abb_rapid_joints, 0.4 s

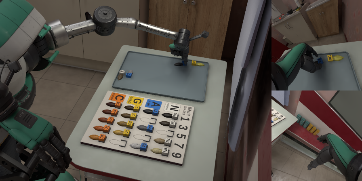R joints 142 83 -74 113 -84 104 -148, 420 -350 328, 0 0 -100, 100 0 0, 96, tips 15 -12 123, 21 106 124, 4 106 125, -13 107 122, -28 104 102. L joints 117 48 -121 48 69 -85 122, 627 598 35, 19 14 -97, 43 -90 -5, 17, tips 15 -24 124, 15 -69 126, 6 -44 74, -10 -40 66, -22 -39 59. Torso joints 137. Base. Camera 752 -830 950, -19 76 -62, 97 26 2
T_ROB_R: MoveAbsJ [141.9,82.5,-74.2,113.5,-84.0,103.8,-148.3], vmax, fine, tool0;
T_ROB_R: g_MoveTo 96.0;
T_ROB_R: Set_thumb [15.0,-12.0,123.1];
T_ROB_R: Set_index [21.1,105.6,124.2];
T_ROB_R: Set_middle [4.0,106.3,125.3];
T_ROB_R: Set_ring [-12.5,106.7,121.6];
T_ROB_R: Set_little [-28.1,104.4,102.2];
T_ROB_L: MoveAbsJ [117.0,47.7,-120.8,47.7,69.4,-85.4,121.9], vmax, fine, tool0;
T_ROB_L: g_MoveTo 16.9;
T_ROB_L: Set_thumb [14.9,-24.4,124.4];
T_ROB_L: Set_index [15.2,-68.7,125.9];
T_ROB_L: Set_middle [6.4,-44.0,73.6];
T_ROB_L: Set_ring [-10.3,-40.1,65.8];
T_ROB_L: Set_little [-21.7,-38.9,59.4];
Set_torso [137.0];
Set_base [0.0,0.0,0.0];

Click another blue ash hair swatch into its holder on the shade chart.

T_ROB_R: MoveAbsJ [141.9,82.5,-74.2,113.4,-84.0,103.8,-148.3], vmax, fine, tool0;
T_ROB_L: MoveAbsJ [114.8,46.5,-120.4,45.6,69.4,-83.7,122.3], vmax, fine, tool0;
T_ROB_L: g_MoveTo 0.0;
T_ROB_L: Set_thumb [14.9,-29.7,124.4];
T_ROB_L: Set_index [15.8,-58.7,125.5];
T_ROB_L: Set_middle [6.3,-44.1,73.8];
T_ROB_L: Set_ring [-10.3,-40.0,64.9];
T_ROB_L: Set_little [-21.4,-38.8,59.4];
Set_base [0.1,0.0,0.0];
